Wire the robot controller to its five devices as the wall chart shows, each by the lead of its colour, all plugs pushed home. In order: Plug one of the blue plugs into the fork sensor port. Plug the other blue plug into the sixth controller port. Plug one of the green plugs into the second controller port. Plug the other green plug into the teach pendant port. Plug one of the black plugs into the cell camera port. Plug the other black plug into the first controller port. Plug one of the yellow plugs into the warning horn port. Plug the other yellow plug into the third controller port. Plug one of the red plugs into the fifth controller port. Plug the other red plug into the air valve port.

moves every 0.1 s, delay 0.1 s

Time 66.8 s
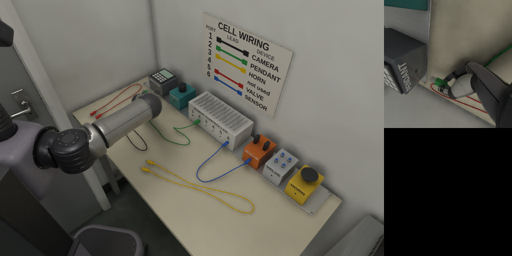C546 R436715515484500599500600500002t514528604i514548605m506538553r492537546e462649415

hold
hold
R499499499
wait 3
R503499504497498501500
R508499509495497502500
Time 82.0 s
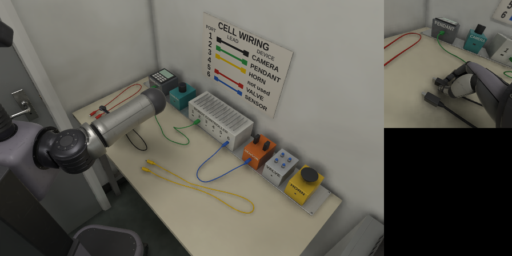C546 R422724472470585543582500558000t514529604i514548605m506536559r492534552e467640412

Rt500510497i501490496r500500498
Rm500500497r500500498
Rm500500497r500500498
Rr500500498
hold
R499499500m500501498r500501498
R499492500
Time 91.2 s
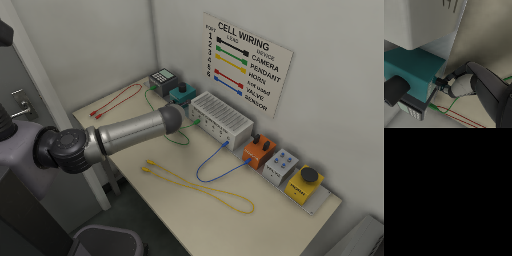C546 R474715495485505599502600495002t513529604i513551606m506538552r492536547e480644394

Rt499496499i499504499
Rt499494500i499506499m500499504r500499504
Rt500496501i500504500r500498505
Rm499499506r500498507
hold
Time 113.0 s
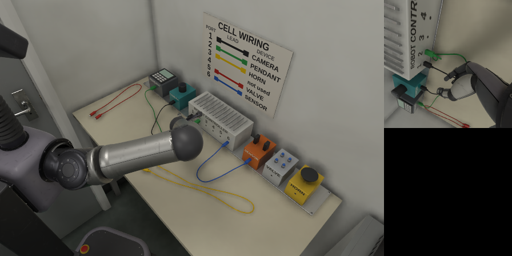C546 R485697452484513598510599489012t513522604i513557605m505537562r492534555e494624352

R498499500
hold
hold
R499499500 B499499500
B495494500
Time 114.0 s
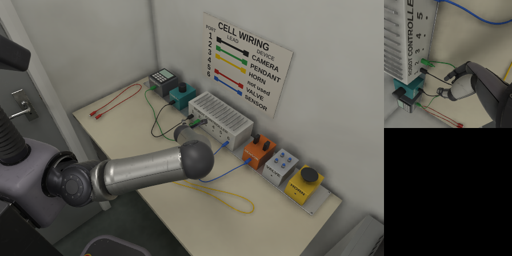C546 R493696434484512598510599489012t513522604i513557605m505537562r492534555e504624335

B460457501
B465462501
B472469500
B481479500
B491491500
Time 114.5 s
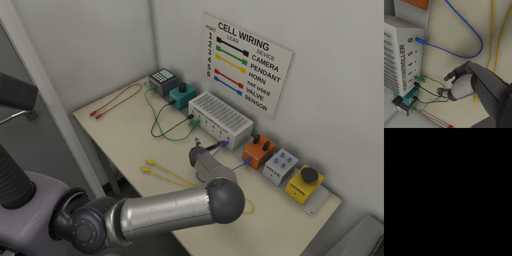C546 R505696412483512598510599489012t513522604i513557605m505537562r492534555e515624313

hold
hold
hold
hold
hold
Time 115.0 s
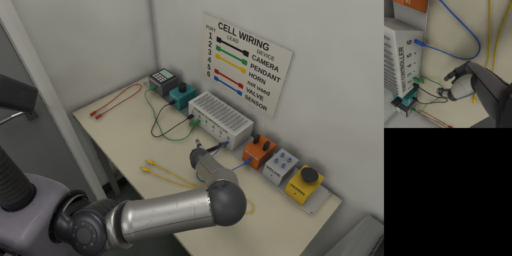C546 R505697412483512598510599489012t513522604i513557605m505537562r492534555e515624313

hold
hold
hold
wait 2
R497500500499498497500
R492501501498492491500
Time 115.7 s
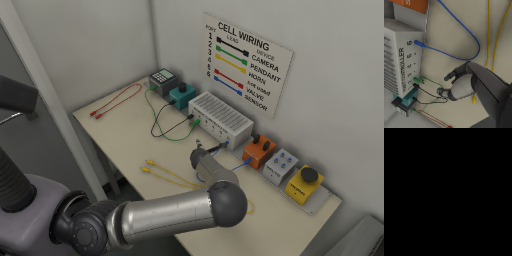C546 R505697412483513598510599489012t513522604i513557605m505537562r492534555e515624313

R484504503496483480500
R476507504494472468500
R467511505493462457500
R460514504492452449500
R453516503493445443500
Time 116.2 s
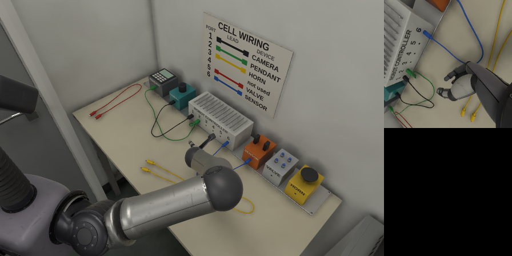C546 R496700413460531586551586493012t513522604i513557605m505537562r492534555e511616325

R450518501494439441500e468478554
R447519499495437442500e465483553
R448519497497438447500e461487551
R450518495499441453500e461490546
R456516494500448461500e464494538
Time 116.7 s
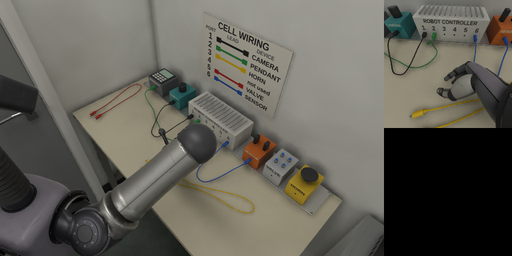C546 R474710412451579536580525555012t513522604i513557605m505537562r492534555e496609347

R464513493501458470500
R474509494501471480500
R485505496501484489500
hold
hold
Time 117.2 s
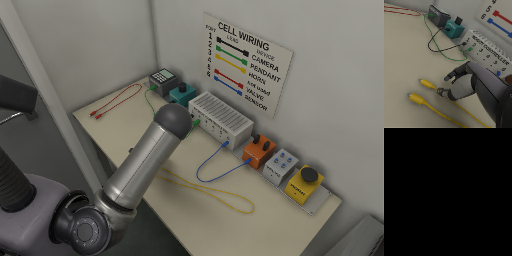C546 R463715409470594516548500588012t513522604i513557605m505537562r492534555e487608356

R499499500
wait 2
Rt500501500
Rt500506499i500495499m500500499r500500499
Rt500501500i500499500m499500500r500500501
Rt501506499i501494499m500500499r500500499
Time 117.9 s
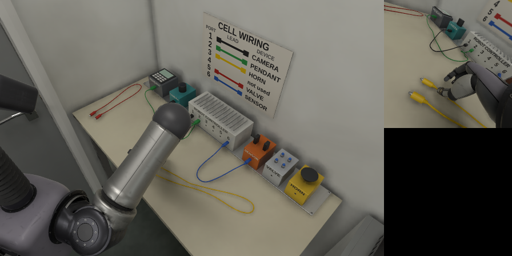C546 R463715409470594516547500588006t513526604i513553605m505537562r492534555e487608356

Rt500498501i500502501m500500501r500500501
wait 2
Rt500498500
hold
R496501501500499500500
R491503504500497500500
R487507506500496500500
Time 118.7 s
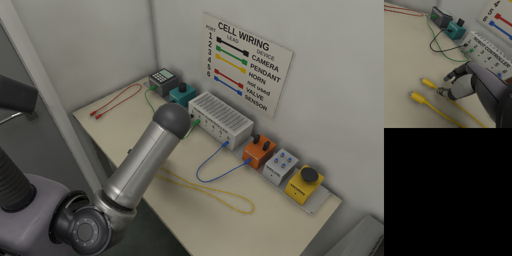C546 R462716409470594516547500589011t513523605i513556606m505537563r492534556e487609356

R484510508500495500500
R485514507
R489516506500497499500
R493516503
R496513502
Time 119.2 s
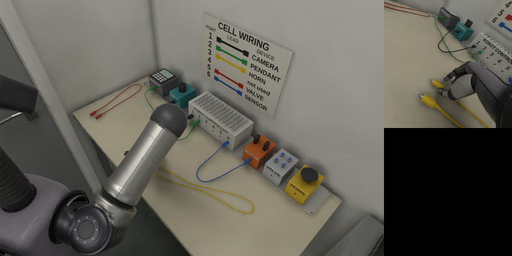C546 R457721412469594514542500591011t513523605i513556606m505537563r492534556e484614361

R497508500500500500500
hold
hold
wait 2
Rt500505500i500494500
hold
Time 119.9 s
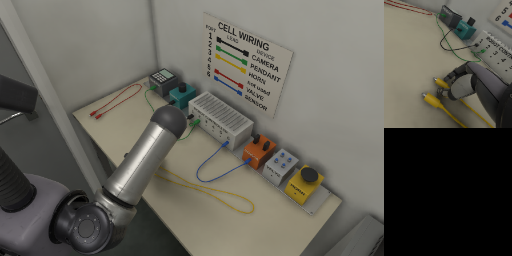C546 R456723412469594514542500591009t513524605i513555606m505537563r492534556e484616363

Rt500505500i501493500
Rt500505500i501493500
Rt500505499i501493498m500500499r500500499
Rt501514495i502485494m500500497r500500498
Rt502522490i504478488r500500497
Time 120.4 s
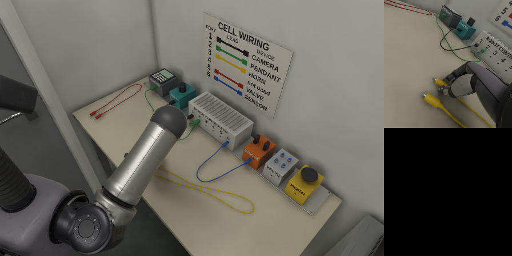C546 R456723412469594514542500591002t513527605i513549606m505537561r492534555e484616362

Rt502518493i503484493m500500497
Rt501511496i502491496m500500497r500500498
Rr500500498
Rm500500497r500500498
Rt501510497i501489496r500500498
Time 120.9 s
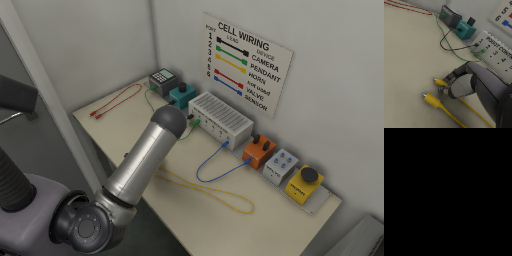C546 R456724412469594514542500591002t513528604i514550605m505537557r492534551e484616363

hold
Rm500500498r500500498
hold
R500495500
R501487499m500500498r500501498
R506477496500502500500
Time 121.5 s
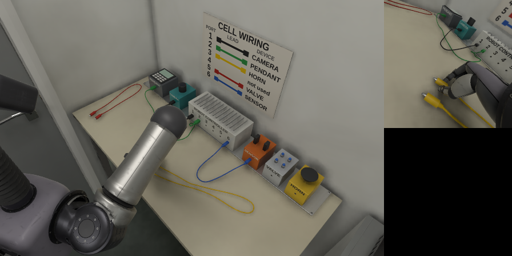C546 R456723412469594514542500591003t513528604i513549605m505537555r492534549e484615362

R514467491500505500500
R529465482500513500500
R544468474500522500500m500501499r500501499
R556476467500529500500t501512496i502488496
R562483464500532500500t501514495i502486495
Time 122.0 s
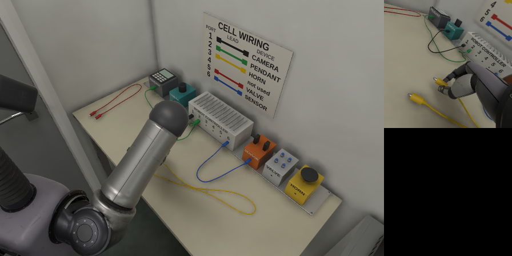C546 R470709405473594521560500580003t513528604i513549605m506538552r492536547e487602351

R564489462500534500500t502516494i503484494
R565492462500535500500t502519493i503482492
R565495462499535500500t502521492i504479491
R565497463499535499500t503522491i502477489
R565498463499534499500
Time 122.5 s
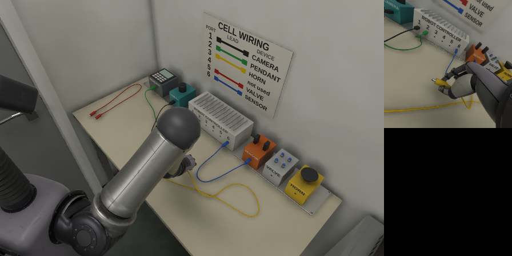C546 R495706391484594531589501546001t511529604i516549605m506538552r492536547e493597338

R566499463499534499500t506522491
R566500463500534499500
R566501464500534499500e507502491
R566501465500534499500e506504496
R567501465499534499500e504506502
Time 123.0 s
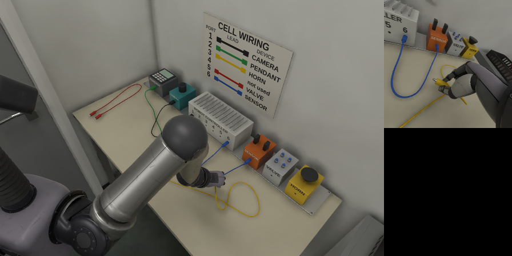C546 R524706375500594535600501498002t512529604i514549605m506538552r492536547e496597333

R567502466499535499500
R567503467499535499500
R567504469500534499500
R567505471500534499500e509525518
R564507476500530499500
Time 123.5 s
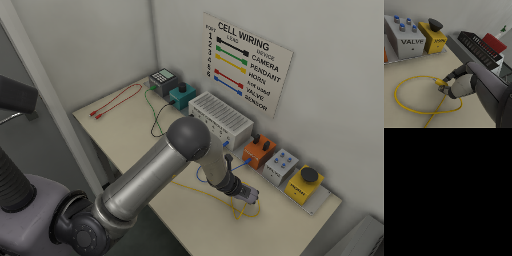C546 R556708360519594528584500445002t513529604i514549605m506538552r492536547e498603338

R558510482500526500500t505523490i504478490
R547511489500518500500
R534511497500511500500
R522509502
R512507504
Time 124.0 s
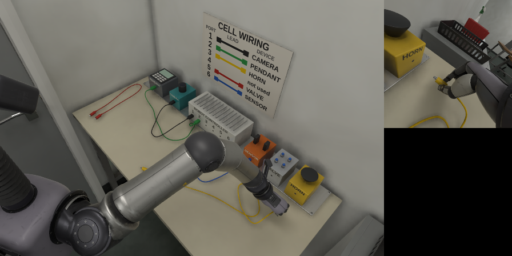C546 R575713355525594523567500426002t515529604i513549605m506538552r492536547e506616337

R506504503t501518493i504480492
Rt500511496i502487495
Rt499509497i502489496
hold
hold
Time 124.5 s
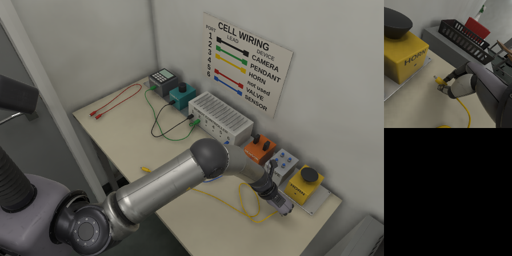C546 R578714356525594523567500425003t515528604i513550606m506538552r492536547e507618337

hold
hold
R503498504500497500500
R508498508500495501500
R513498512499493501500
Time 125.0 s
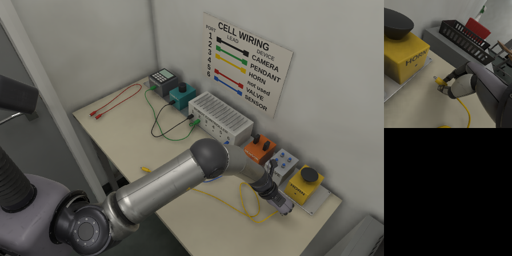C546 R579714357524594523569500427003t515528604i513549606m506538552r492536547e507619337

R515498514499493501500
R514498514499494500500
R512498512
R508498509500498500500
R506498506
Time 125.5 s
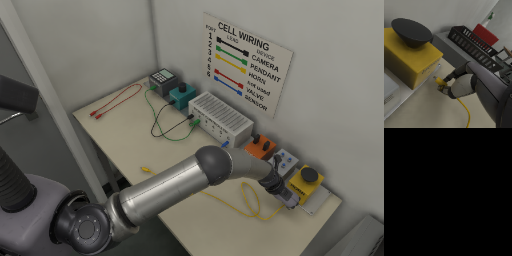C546 R585714363522595524574500433003t515528604i513549606m506538552r492536547e509624336

R504499504t499510497
R503499503
R503499503
R503499504
R504499504
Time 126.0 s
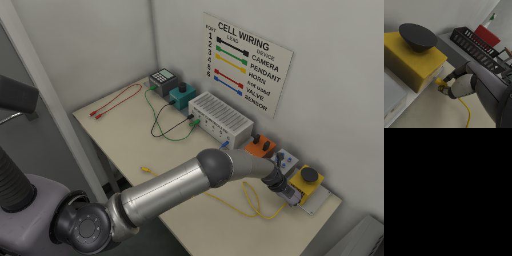C546 R587714364521595524574500433003t514528604i513549605m506538552r492536547e510626336

R504499504
hold
Rt500511496i502488495
Rt501514495i503485494
Rt501516494i503483493
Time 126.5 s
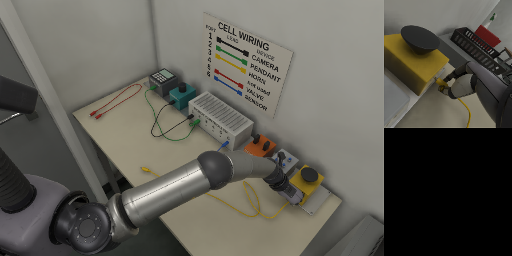C546 R588714365522595524574500433003t513528604i513550605m506538552r492536547e510628336

Rt502518494i504481492
Rt502520492i504479490
R500498503t503526488i506472486
R500498505t503527487i506471485
R501498507t504527487i506471484
R501498509
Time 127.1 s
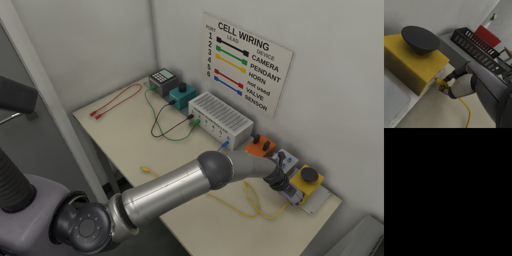C546 R588714365522595523574500432001t512530604i513550606m506538552r492536547e510628337

R501498510
R501498511
R502498511
R502498512
R502499511
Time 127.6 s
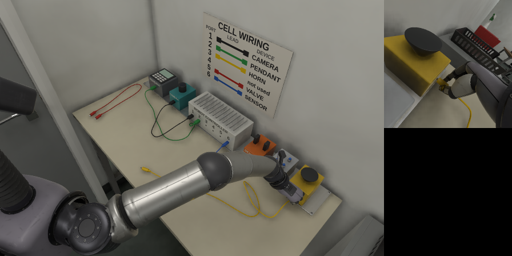C546 R589713366522595523573500432001t513530604i513550606m506538552r492536547e510630337

R501499510
hold
R501498510
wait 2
R499498507
R497498505
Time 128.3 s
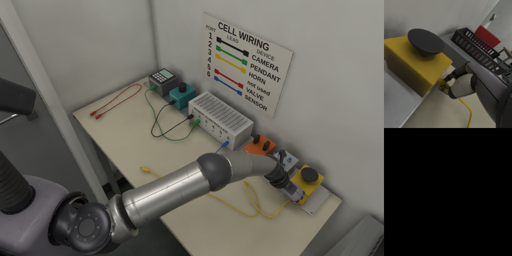C546 R589714367522595523573500432001t512530603i513550606m506538552r492536547e510631338

R496498503
R496498502t503520492i505476489
R496498502t500507498i501491498
Rt499499500i500501500
Rt499497500i500501500
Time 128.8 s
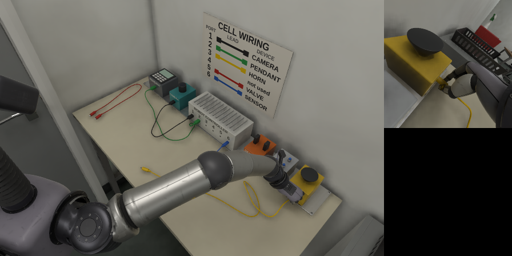C546 R588714367522595524574500432002t514530604i513553607m506538552r492536547e510629337

Rt499496500i500502499
R498499501t499495500i500502499
Rt499495501i500502499m500499504r500499504
Rt499496501r500498505
Rm500499507r500498506
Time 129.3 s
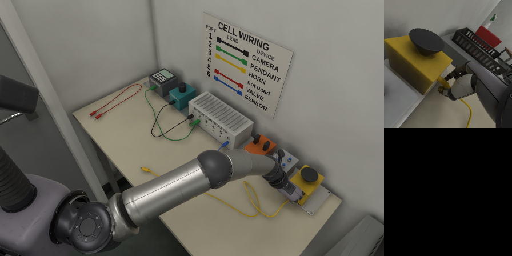C546 R588714367522595524574500433010t512524604i512557606m506537555r492535550e510629337

Rt500498500m500500504r500499505
Ri500499500m500500503
Rm500500502r500500502
hold
Rm500500502r500500501
hold
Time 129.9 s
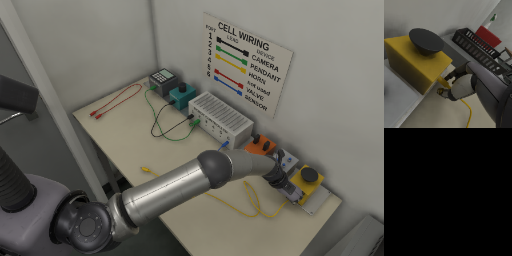C546 R588714367522595524574500433012t512522604i512557606m506536561r492534555e510629337

R497494498500501500500m500500502
R493486495
R485475490500503499500e494469495
R474467485501505499500e488455493
R460466487501501499500
R444472494501491499500
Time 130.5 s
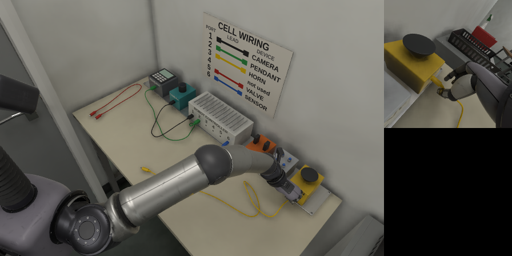C546 R583706364523594524572500430012t512522604i512557605m506536562r492534555e507615335

R433480504500479499500
R427488510500471500500
R425494515500467501500e474464494
R425498518500466502500e487474480
R425500521500465501500
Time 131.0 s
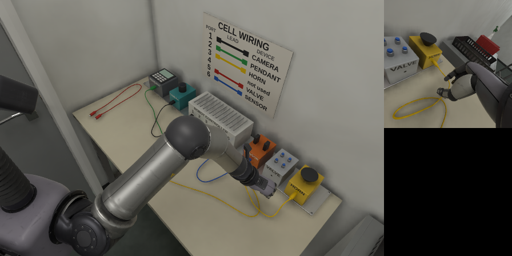C546 R555699367515594531591499458012t512522604i512557605m506536562r492534555e494596334

R426500522500464501500
R426500524500464500500
R427500525501464500500
R427501525501464500500
R428502525501464501500e507504494
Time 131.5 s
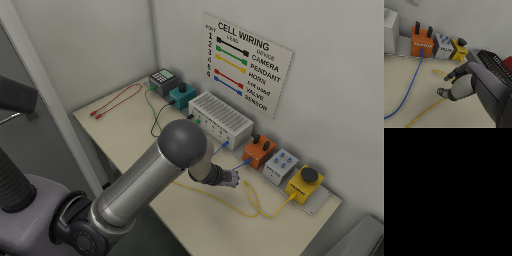C546 R520699378496594534599499514012t512522604i512557605m506536562r492534555e495593325

R428503525500464501500e506506501
R428504525500465501500
R428506525500465500500
R428507525500464500500
R429509526500464500500
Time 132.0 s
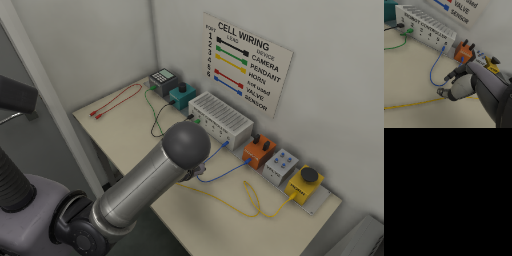C546 R492701387481594528582500557012t512522604i512557605m506536562r492534555e496596330

R429512526500465501500
R434517525500469501500
R442522522500475501500
R455524517500483500500
R469524512500490500500
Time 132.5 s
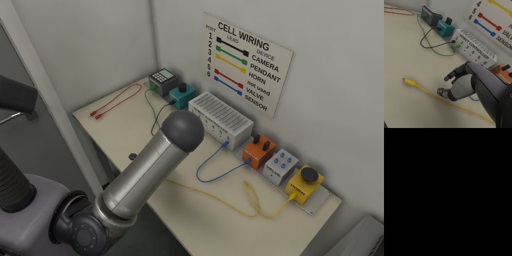C546 R464708397470594516549500587012t512522604i512557605m506536562r492534555e493603346

R481520507
R490515504
R495509502
hold
hold
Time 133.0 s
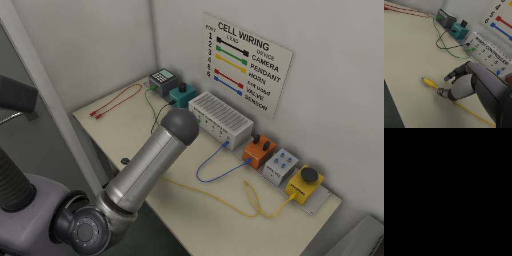C546 R458715400469594515544500590012t512522604i512557605m506536562r492534555e492609352

hold
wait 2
R495502502
R491505505500499500500
R487509508
R486512509501498500500
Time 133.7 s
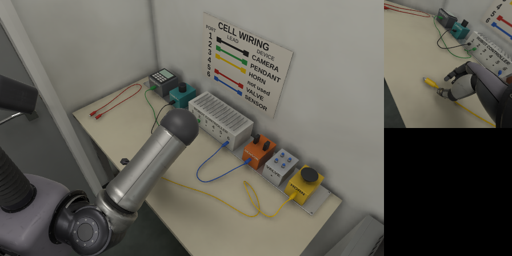C546 R456717401469594514543500590012t512522604i512557605m506536562r492534555e491611355

R488516507
R491517505
R495514503
R497510501
R498506500
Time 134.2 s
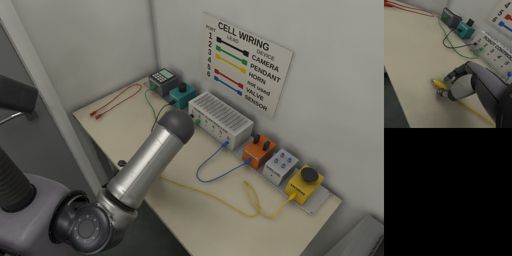C546 R453723403469594515542500591012t512522604i512557605m506536562r492534555e489617360

hold
hold
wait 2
Rt500504500i500494500
hold
Ri501494500
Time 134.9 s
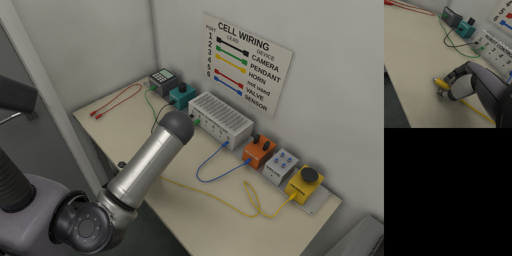C546 R452723403469594515542500591008t513524604i513553606m506536562r492534555e489618360

Rt500504500i501493500
Rt500504500i501494500
Rt500504500
Rt500508497i501490496m500500499r500500499
Rt501517494i503482492m500500497r500500498
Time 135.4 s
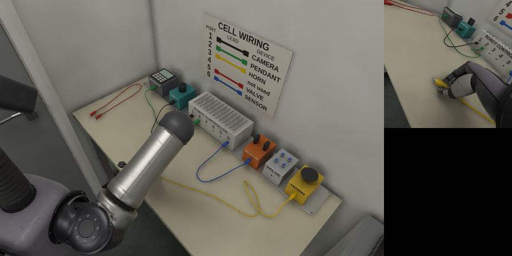C546 R452723403469594515542499591004t513526605i513549606m506536562r492534555e489618360

Rt503524490i505476488r500500497
Rm500500497
Rt502524490m500500497r500500498
Rr500500498
Rm500500497r500500498
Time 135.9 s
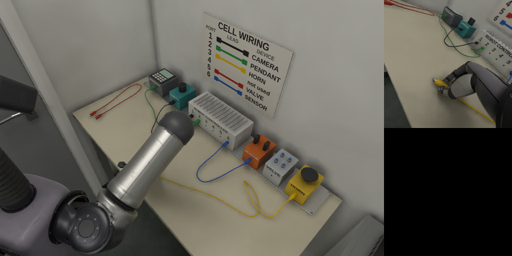C546 R452724403469594515542500591002t513527604i513547605m506537558r492534552e489618360

hold
Rm500500497r500500498
hold
R500499500
R500492500m500501498r500501498
R499484500500501500500t502520493i504480491
R499474499500506500500t501513496i502487495e496478491
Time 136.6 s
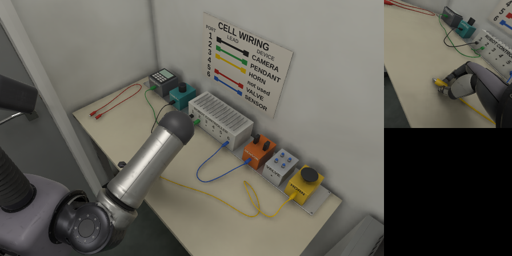C546 R453722403469594515542500591002t512527604i513547605m506537553r492534548e489616359

R498469499500513500500t501511497i502489496r500501499
R498471499500521500500
R498477499500528500500
R498485498499532500500t502512496r500501500
R498490498499533500500t502513496i502488496
